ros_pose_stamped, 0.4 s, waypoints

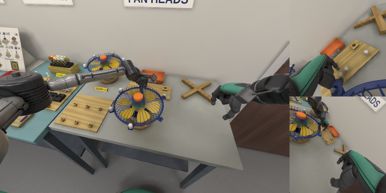R 427 -174 172, -1 0 -100, 91 42 -1, 32, tips 15 14 124, 15 79 125, 6 44 74, -10 40 66, -21 39 60. L 617 149 34, 0 0 -100, -99 17 0, 15, tips 15 -26 124, 15 -68 126, 6 -44 74, -10 -40 66, -22 -39 60. Base. Head 13 42. Camera 110 19 512, 68 17 -72, 22 -97 -1
right_pose: {position: {x: 0.4271, y: -0.1742, z: 0.1724}, orientation: {x: -0.538, y: -0.843, z: 0.002, w: 0.003}}
right_gripper: {position: 0.0325}
right_thumb: {thumb_x: 0.0149, thumb_y: 0.0141, thumb_z: 0.1240}
right_index: {index_x: 0.0154, index_y: 0.0795, index_z: 0.1254}
right_middle: {middle_x: 0.0064, middle_y: 0.0436, middle_z: 0.0740}
right_ring: {ring_x: -0.0097, ring_y: 0.0402, ring_z: 0.0661}
right_little: {little_x: -0.0211, little_y: 0.0387, little_z: 0.0600}
left_pose: {position: {x: 0.6171, y: 0.1488, z: 0.0341}, orientation: {x: 0.646, y: -0.763, z: 0.001, w: 0.002}}
left_gripper: {position: 0.0145}
left_thumb: {thumb_x: 0.0147, thumb_y: -0.0262, thumb_z: 0.1241}
left_index: {index_x: 0.0148, index_y: -0.0677, index_z: 0.1256}
left_middle: {middle_x: 0.0062, middle_y: -0.0437, middle_z: 0.0740}
left_ring: {ring_x: -0.0099, ring_y: -0.0404, ring_z: 0.0659}
left_little: {little_x: -0.0216, little_y: -0.0387, little_z: 0.0595}
base: {forward: 0.0000, left: 0.0000, turn_left: 0.000}
head: {pan: 0.226, tilt: 0.734}

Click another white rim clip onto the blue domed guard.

right_thumb: {thumb_x: 0.0148, thumb_y: 0.0140, thumb_z: 0.1240}
right_index: {index_x: 0.0155, index_y: 0.0797, index_z: 0.1254}
right_middle: {middle_x: 0.0064, middle_y: 0.0432, middle_z: 0.0734}
right_ring: {ring_x: -0.0097, ring_y: 0.0398, ring_z: 0.0659}
right_little: {little_x: -0.0208, little_y: 0.0387, little_z: 0.0600}
left_pose: {position: {x: 0.6166, y: 0.1484, z: 0.0242}, orientation: {x: 0.646, y: -0.763, z: 0.002, w: 0.002}}
left_thumb: {thumb_x: 0.0147, thumb_y: -0.0260, thumb_z: 0.1241}
left_index: {index_x: 0.0145, index_y: -0.0678, index_z: 0.1256}
left_middle: {middle_x: 0.0063, middle_y: -0.0436, middle_z: 0.0736}
left_ring: {ring_x: -0.0099, ring_y: -0.0406, ring_z: 0.0657}
left_little: {little_x: -0.0212, little_y: -0.0391, little_z: 0.0592}
base: {forward: 0.0001, left: 0.0001, turn_left: 0.000}
